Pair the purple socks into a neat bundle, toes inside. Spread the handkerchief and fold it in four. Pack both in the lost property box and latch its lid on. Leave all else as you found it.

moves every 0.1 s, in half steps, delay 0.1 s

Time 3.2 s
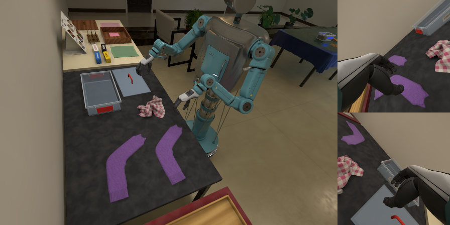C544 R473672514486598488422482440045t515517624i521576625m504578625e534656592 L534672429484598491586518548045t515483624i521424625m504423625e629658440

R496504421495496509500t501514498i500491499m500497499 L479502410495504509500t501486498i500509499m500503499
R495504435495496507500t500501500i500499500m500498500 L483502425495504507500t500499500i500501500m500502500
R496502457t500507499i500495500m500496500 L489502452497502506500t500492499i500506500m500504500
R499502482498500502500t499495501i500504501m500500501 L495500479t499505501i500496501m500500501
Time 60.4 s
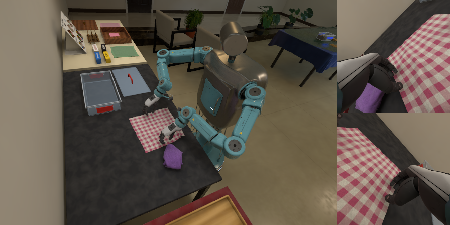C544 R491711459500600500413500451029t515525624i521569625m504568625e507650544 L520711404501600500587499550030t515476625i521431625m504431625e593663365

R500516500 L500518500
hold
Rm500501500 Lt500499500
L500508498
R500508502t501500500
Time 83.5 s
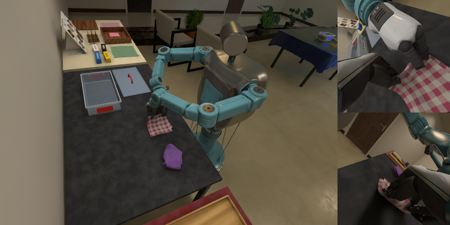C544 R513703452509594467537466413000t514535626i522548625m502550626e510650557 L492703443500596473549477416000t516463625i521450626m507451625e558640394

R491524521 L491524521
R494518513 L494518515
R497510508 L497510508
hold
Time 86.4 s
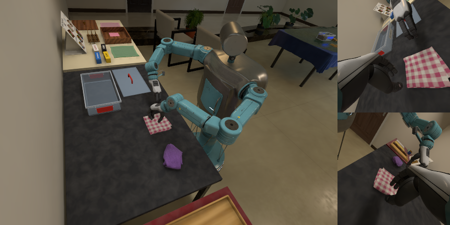C544 R499690472503599489528488405030t515524624i521570625m504570625e510635566 L503685418496600494586501448029t515475624i521431625m504431625e585636362

R485488508516508502500 L537478412513470506500
R487490506514506504500 L531482426511474506500
R489492504510504503500 L525486443507480505500
R493494503 L513492468504490503500
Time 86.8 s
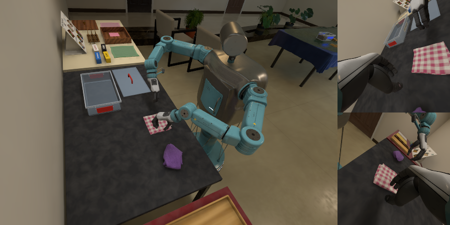C544 R496688473500600499523499403030t515524624i521570625m504570625e509631564 L510680401491600502594509468029t515475624i521431625m504431625e600635354

L504496488502496500500
hold
hold
R504512484500496500500t500497500i500503500m500503500e493498481 L515500482498496498500t500503500i500497500m500497500
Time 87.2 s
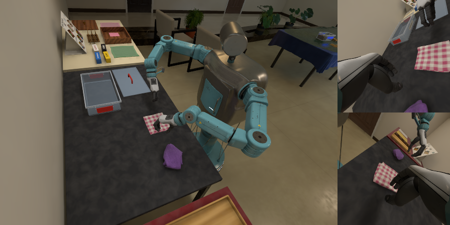C544 R495687474500600500523500403030t515524624i521570625m504570625e509631564 L511680399490599503595510471029t515475624i521431625m504431625e602635353

R507524469500492500500 L532500460499490494500t500509500i500492500m500491500
R511536455500488500500i500502500 L547500440499484492500t500514500i500486500m500486500
R512544449500486500500 L555500431497480492500t500517500i500483500m500483500
R512550447500484500500 L557500430497480492500t500518500i500482500m500483500
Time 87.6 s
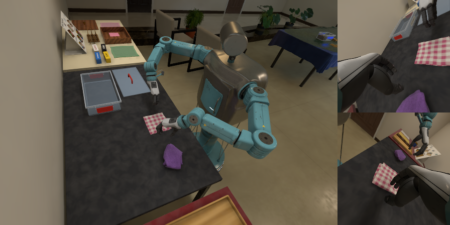C544 R497693467500600500529500404036t515522624i521572625m504573625e506634555 L519680389494600502598506479050t515486624i521420626m504420625e612634350

R513552451500486500500 L552500435499482492500t500519500i500484500m500482500
R510552461500490500500 L542502448499486492500t500518499i500487500m500483500
R506552475500494500500e497524465 L530500464499490494500i500492500
R502548486500496500500 L515500482498494498500i500494499
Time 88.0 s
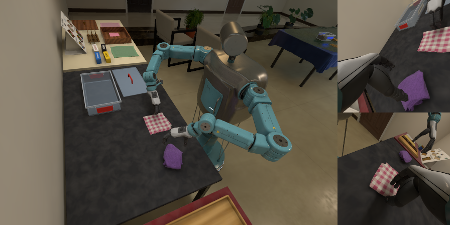C544 R499705457500600500538500408036t515522624i521572625m504573625e505640545 L530680376500600500600500492096t515510624i521398625m504396626e622633349

R501540494
R500528500 L500500500
R500518502
hold
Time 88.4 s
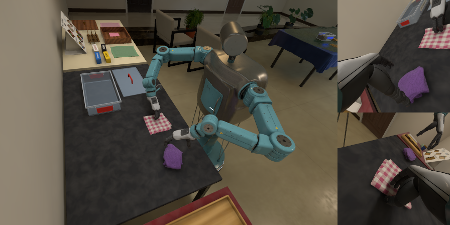C544 R500711456500600500539500408036t515522624i521572625m504572625e505644543 L531680376500600500600500493096t515512623i521396625m504395626e623633349

hold
Rm500500501
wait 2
R502506500t500504500i500496500m500496500
R502506498
R503506496t500504500i500496500m500496500
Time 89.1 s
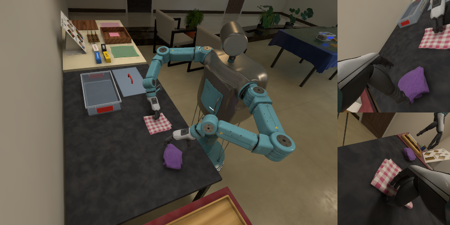C544 R500711456500600499539499408032t515523624i521570625m504570625e505644543 L531680376500600500600500493096t515512623i521396625m504395626e623633349

R503506496t500503500i500496500m500496500
R503506496t500503500i500496500m500496500
R503506496t500503500i500496500m500496500
R503506496t500503500i500497500m500496500
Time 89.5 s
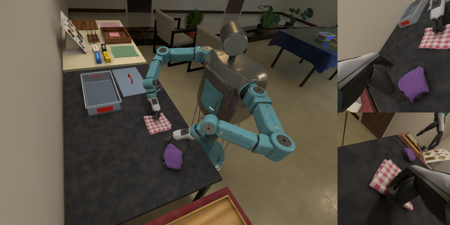C544 R500711454500600500539500408023t515527624i521565625m504565625e505644542 L531680376500600500600500493096t515512623i521396625m504395626e623633349

R503506496t500504501i500497501m500496501
R503508496t500504500i500497501m500497501
R503508494t500505500i500497501m500496501
R503508494t500507499i500496500m500495500
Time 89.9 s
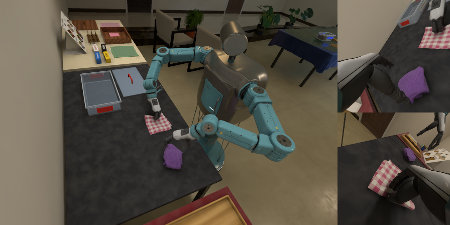C544 R501711453500600500539500408015t515530625i521559625m504560625e505644541 L531680376500600500600500493096t515512623i521396625m504395626e623633349

R503508494i500495500m500495500
Rt500507499i500495500m500495500
Rt500502499i500495500m500495500
Ri500495500m500495500
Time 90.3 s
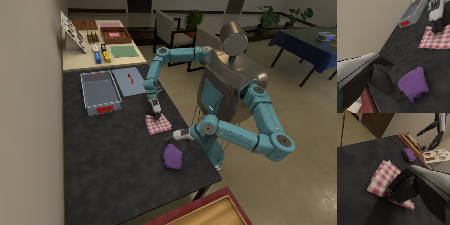C544 R501711452500600500539500408007t515532625i521554626m504554625e505644540 L531680376500600500600500493096t515512623i521396625m504395626e623633349

Ri500494499m500495500
Ri500494499m500495500
Rt501513497i499493497m501497498
Rt502524492i498488494m501495496
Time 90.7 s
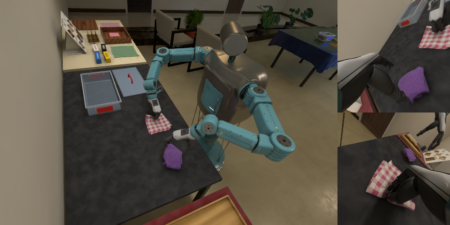C544 R501711452500600500539500408002t515531624i521548625m504548625e505644540 L531680376500600500600500493096t515512623i521396625m504395626e623633349

Rt504532488i498484492m501492495
R502500500 L498506500
R503486496 L496516501500504498500
R503466492t504530487i499483491m500490495 L493526503500506498500
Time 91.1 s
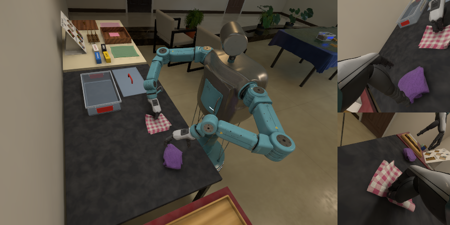C544 R501711452500600500539500408000t514535624i520547625m505549625e505643540 L531680376500600500600500493096t515512623i521396625m504395626e623634349

R504450488i498482491 L493534503500506500500
R506442487 L493546503502506500500e494508501
R506438487 L495556503502506500500e494510501
R506436485t503529487i497481490m502492496 L498562502
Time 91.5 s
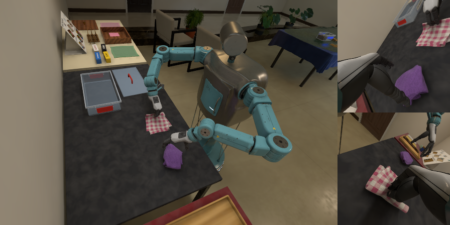C544 R502700450500600500539500408000t515537624i522548625m503546624e504638539 L529689376501600501599499488096t515512623i521396625m504395626e621636349

R506436485 L498568502
R504438486e498464490 L498566500
R503446490 L500558500
R503456496 L502544500
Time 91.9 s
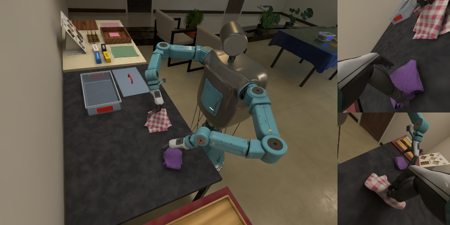C544 R504686447500600500539500408000t515537624i521548625m503545624e504631537 L529704376501600501599499487096t515512623i521396625m504395626e619641350

R499464504 L500530500
R494472511 L500520500
R494476515 L500512500
R494478515 L500508500
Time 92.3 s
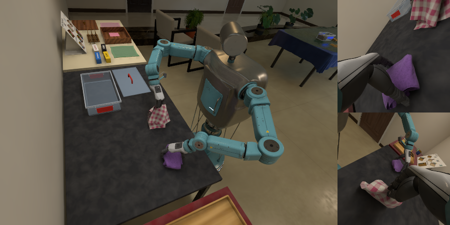C544 R503679448500600500539500408000t515537624i521548625m503545624e504628539 L529709376501600501599499487096t515512623i521396625m504395626e619642350

R494478515 L500508500
R494480515 L500508500
R491480517 L500508500
R491480517 L500508500
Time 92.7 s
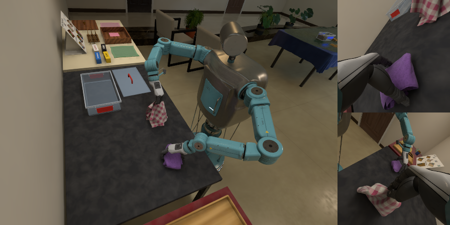C544 R502675451500600500539500408000t515537624i521548625m503545624e504626542 L529710376501600501599500487096t515512623i521396625m504395626e619643350

R493480517 L500508500
R494480515 L500508500
R494480515e502486510 L500508500
R494482513e502486510 L500506500
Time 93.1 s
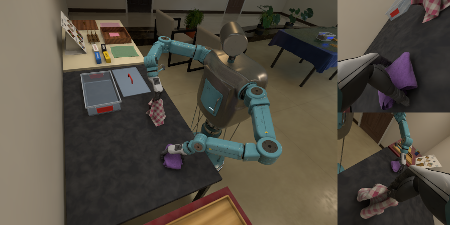C544 R500671455500600500539500408000t515537624i521548625m503545624e505624545 L529712377501600501599500487096t515512623i521396625m504395625e618644350

R494484511 L500506500
R497490508 L500508500
hold
hold
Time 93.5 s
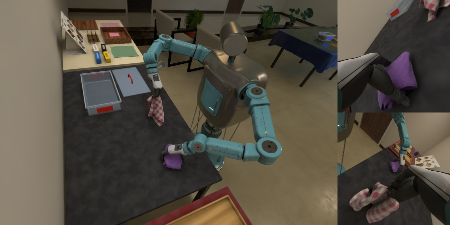C544 R500668457500600500539500408000t515537624i521548625m503545624e505623547 L529712377499600500599501487096t515512623i521396625m504396625e619644350

Lm500498500
hold
hold
hold
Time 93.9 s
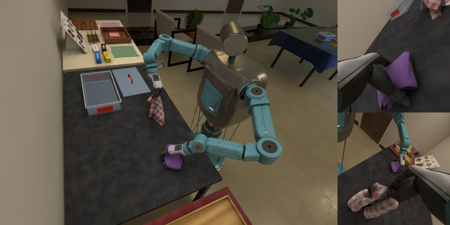C544 R500668457500600500539500408000t515537624i521548625m503545624e505623547 L529712377499600501599501487096t515512623i521396625m504395625e619644350

hold
R498500500
Lm499498500
hold
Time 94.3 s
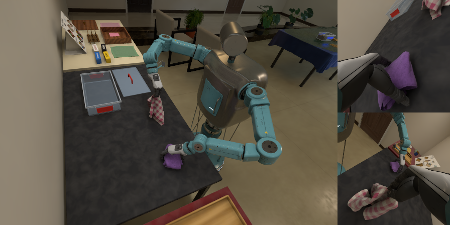C544 R499668457500600500539500408000t515537624i521548625m503545624e505623547 L529712377499600501599501487096t515512623i521396625m504395625e619644350

hold
hold
Lm500498501
hold
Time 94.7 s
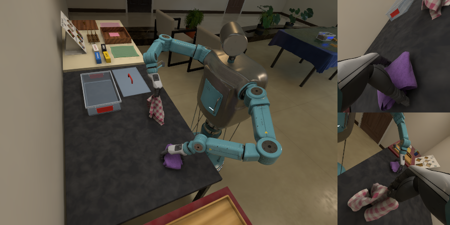C544 R499668457500600500539500408000t515537624i521548625m503545624e505623546 L529712377499600501599501487096t515512623i521396625m504394625e619644350

hold
hold
Lm500499500
hold
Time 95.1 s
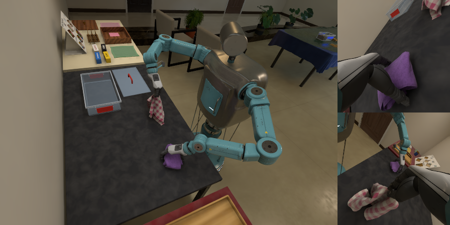C544 R499668457500600500539500408000t515537624i521548625m503545624e505623546 L529712377499600501599501487096t515512623i521396625m504394626e619644350

hold
Lm500500501
Lm500501500
hold
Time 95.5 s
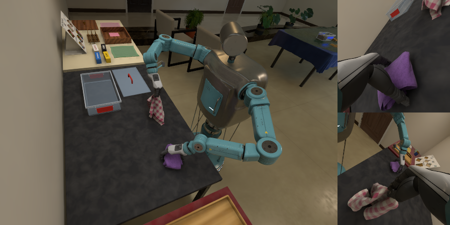C544 R499668457500600500539500408000t515537624i521548625m503545624e505623546 L529712377499600501599501487096t515512623i521396625m504394626e619644350

hold
hold
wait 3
R492504497 L502490500
R487506494498500502500 L502472500m500502501
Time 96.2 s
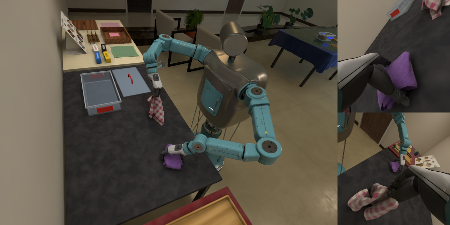C544 R498669456500600500539500408000t515537624i521548625m503545624e505623546 L529711377500600501599500487096t515512623i521396625m504394625e619644350

R481508489 L500454500m500501500
R475508488499500504500 L500444500e505474497
R471512488499500504500 L500440502e503472496
R470516485497502506500 L499438508
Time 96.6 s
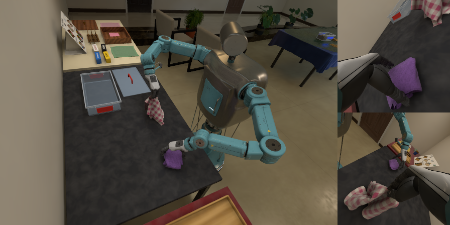C544 R493671454498600499539500408000t515537624i521548625m503545624e504625543 L529699377500600500599500487096t515512623i521396625m504395625e620639350

R464520485497506506500 L495442518
R460522482497508508500 L492444529498498500500
R455530479495512507500 L490450543
R449536478495514509500e499512482 L488454553500498498500
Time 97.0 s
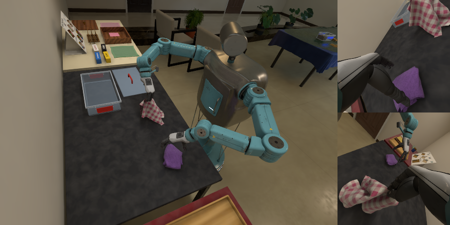C544 R485675450494600497534499406000t515537624i521548625m503545624e504628539 L527689383501600500599499488096t515512623i521396625m504395625e617636350

R447538478494516511500 L487460561500496498500
R448538480492516511500 L487466563500494500500
R452540481493516509500 L486474569500494500500
R452540481493518509500t503529487 L487482575500494500500
